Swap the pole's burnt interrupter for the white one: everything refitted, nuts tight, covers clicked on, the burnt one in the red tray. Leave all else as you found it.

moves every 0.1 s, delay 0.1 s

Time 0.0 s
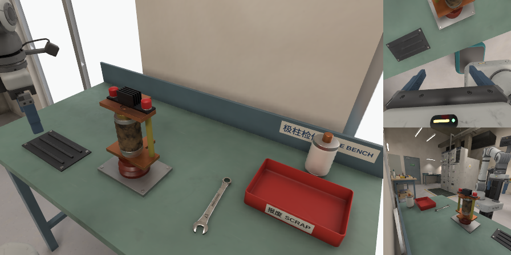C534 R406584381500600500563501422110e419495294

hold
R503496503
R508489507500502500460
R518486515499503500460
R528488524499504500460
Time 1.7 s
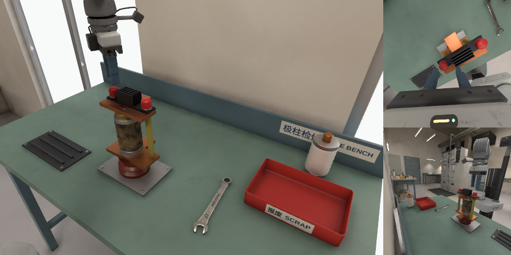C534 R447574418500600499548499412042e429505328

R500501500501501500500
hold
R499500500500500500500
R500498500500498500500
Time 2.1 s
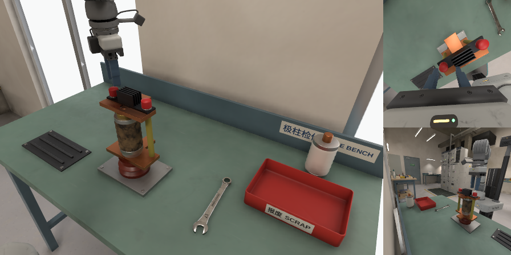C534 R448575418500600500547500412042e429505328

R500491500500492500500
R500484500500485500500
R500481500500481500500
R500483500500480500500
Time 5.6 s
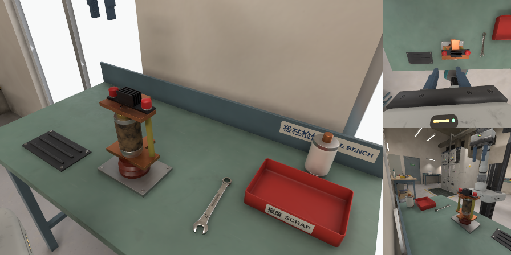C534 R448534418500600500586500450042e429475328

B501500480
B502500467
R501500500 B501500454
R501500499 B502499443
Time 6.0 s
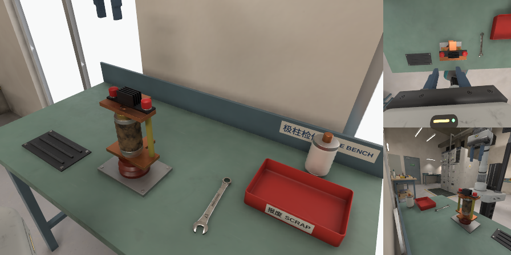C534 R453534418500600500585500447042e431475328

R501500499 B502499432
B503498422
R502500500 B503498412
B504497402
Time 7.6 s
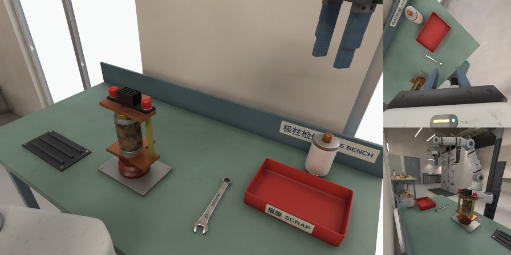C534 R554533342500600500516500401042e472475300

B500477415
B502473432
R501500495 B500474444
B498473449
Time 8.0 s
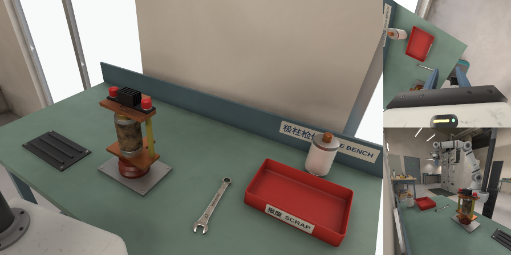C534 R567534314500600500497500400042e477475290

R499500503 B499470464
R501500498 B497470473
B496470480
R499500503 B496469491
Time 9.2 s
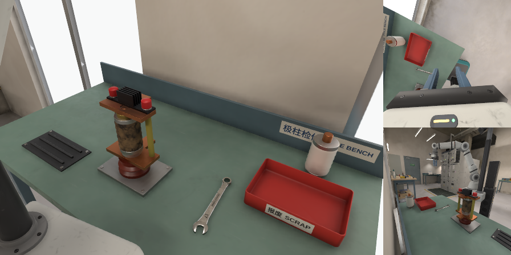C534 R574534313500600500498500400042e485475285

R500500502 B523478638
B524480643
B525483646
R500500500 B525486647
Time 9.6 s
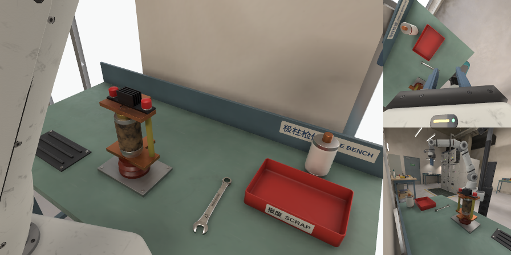C534 R571534339500600500519500402042e490475293

B526489647
B525491643
R500500500 B523493637
B523496625
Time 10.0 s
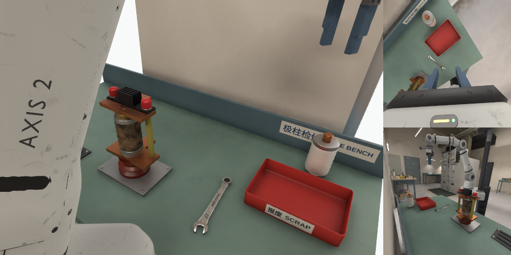C534 R561534365500600500540500409042e492475302

B519497610
R501501500 B514497594
B511500570
R503500500 B507502544
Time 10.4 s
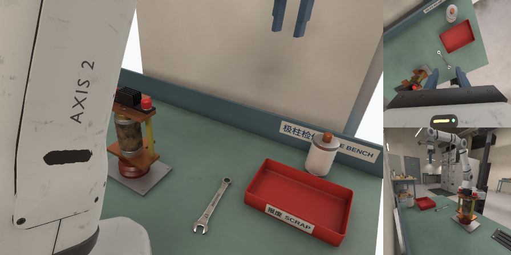C534 R546533385500600500558500418042e492475310

R504503501
hold
hold
R502501501500501500500
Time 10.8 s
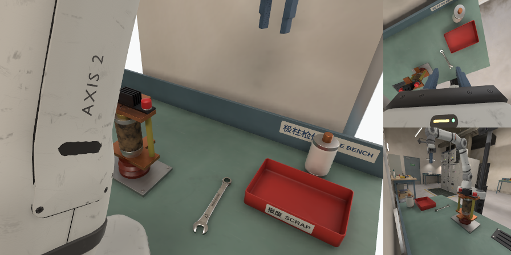C534 R542533390500600500562500421042e491475313

hold
hold
hold
R500500500
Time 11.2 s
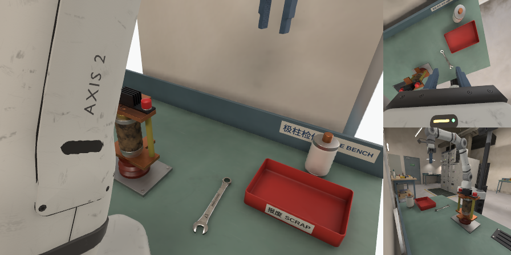C534 R542533391500600500561500421042e491475313

hold
hold
R489499502500503500500 B500500500
R478501505500507500500
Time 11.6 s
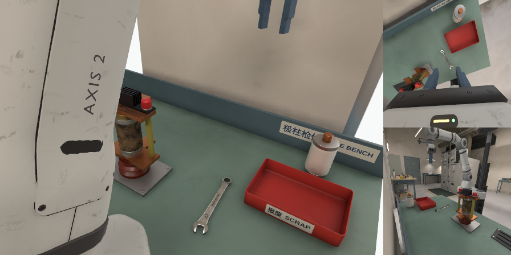C534 R542534390500600500561500421042e491475313

R462510508501511500500
R454521509500514500500
R449527510500516500500
R448529511500516500500
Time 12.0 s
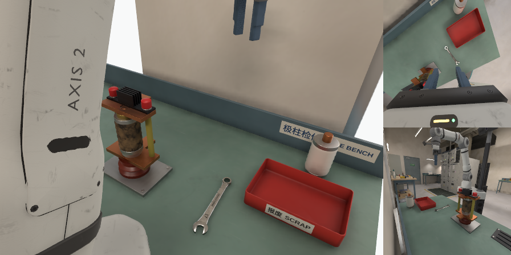C534 R527539393500600500547500412042e486473311

R447529511500516500500
R447528510500516500500
R447528511501516500500
R447527511501516500500
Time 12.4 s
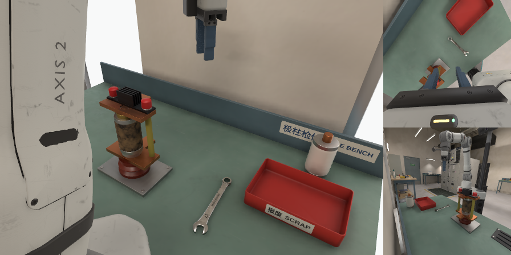C534 R505551397501600500526500404042e478472311

R446526510500516501500
R447526510500516501500
R449527510500516500500
R453527509501515500500
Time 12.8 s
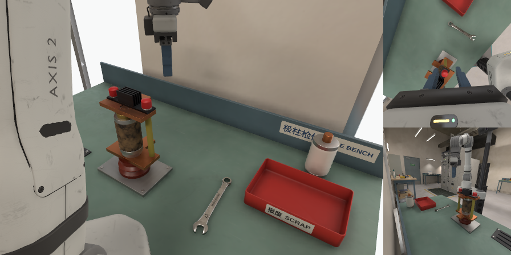C534 R484562401500600500504500400042e472472314

R467525507501511500500
R482522503500507501500
R494514501500504501500
hold
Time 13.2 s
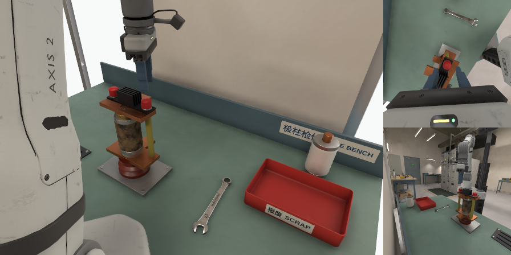C534 R472571403500600500490500400042e468474318

hold
hold
hold
R498511500
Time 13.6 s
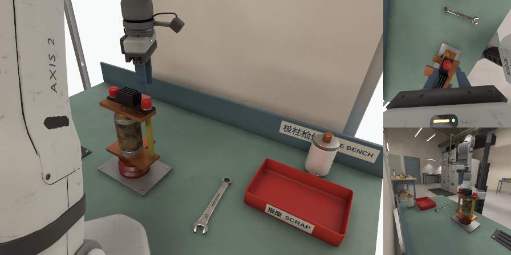C534 R472572403500600500489500401042e468474319

R497522500
R497527500
R499524501
R500518499
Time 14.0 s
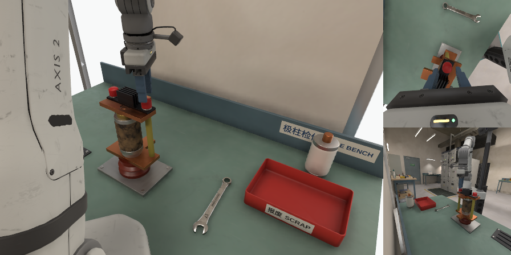C534 R471580403500600500489500401042e468476322

R500514500
R500507500
R500503500
hold
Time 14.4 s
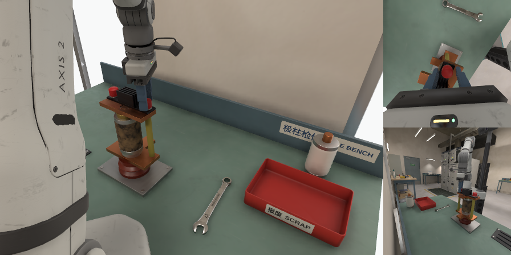C534 R471585403500600500489500401042e468477324

R500500500500500500460
R500500500500500500460
R500499500500500500460
R500499500500500500460
hold
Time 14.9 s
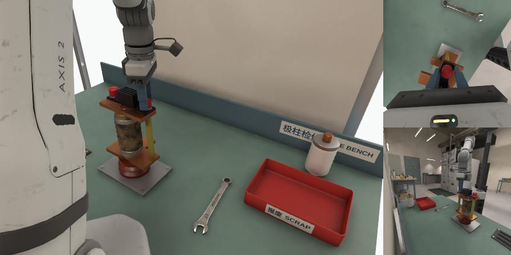C534 R471585403500600500489500401031e468477324

R500500500
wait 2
R500493500
R500487500
R500480500
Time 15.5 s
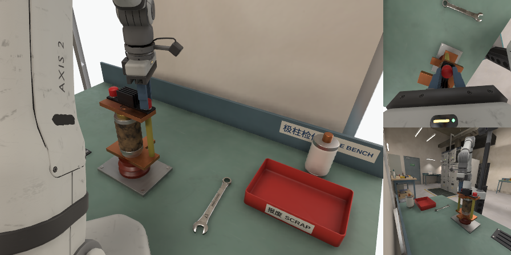C534 R471585403500600500489500401026e468477324

R502483499
R508488497
R516495492
R527509485
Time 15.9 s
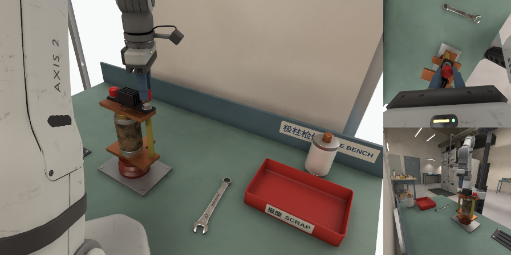C534 R472578403500600500489500401026e468475321

R535523480
R539534478
R537540478
R533545480
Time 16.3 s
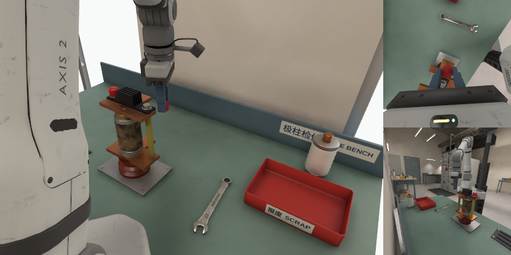C534 R485585396500600500489500401026e473475320

R529548482
R523552486
R518555489
R512557493
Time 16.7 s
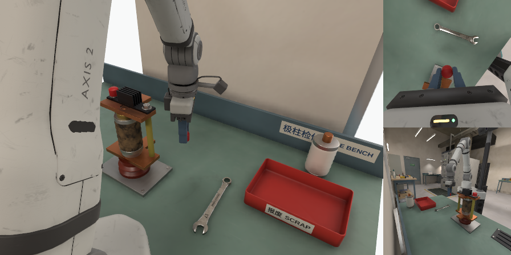C534 R497605389500600500489500401026e480480327

R509558496
R506558499
R504557500
R503548501
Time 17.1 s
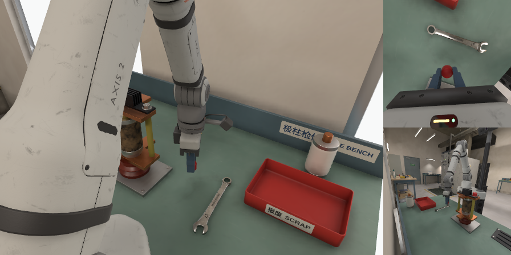C534 R501628388500600500489500401026e487491341

R502537501
R501526501
R500519500
R500510500
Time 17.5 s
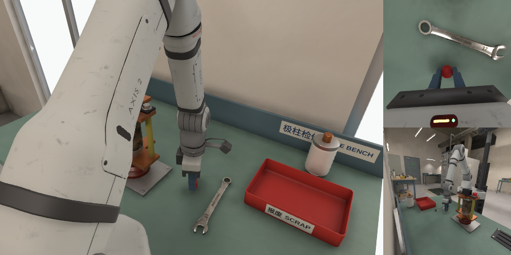C534 R502645388500600500489500401026e490502350

hold
hold
R500501500
R500502500
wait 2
R500502500500500500512
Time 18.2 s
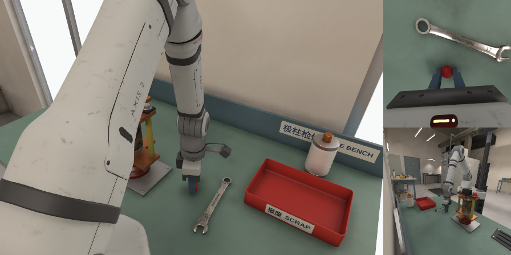C534 R502647388500600500489500401026e491504352

hold
hold
hold
hold
hold
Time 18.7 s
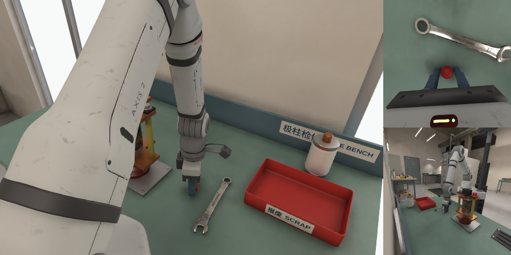C534 R502648388500600500489500401038e491505352

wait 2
R500489499
R500478499
R500465499500503500500
R499458498500506500500
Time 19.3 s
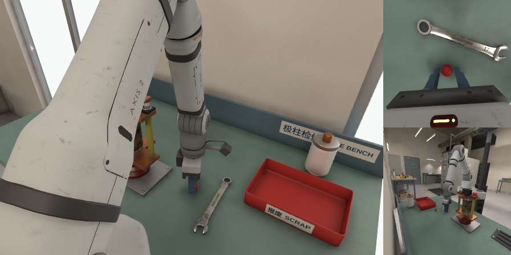C534 R502644388500600500489500401038e490501350

R497450499500508500500
R494445500500509500504
R490443502500510500500
R486443504499510500500
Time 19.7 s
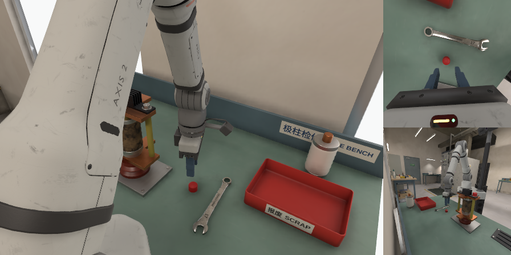C534 R501625388500600500479501402038e486489338

R482445507499510500500
R479446509500510500500
R475449512500510500500
R472451515500510500500
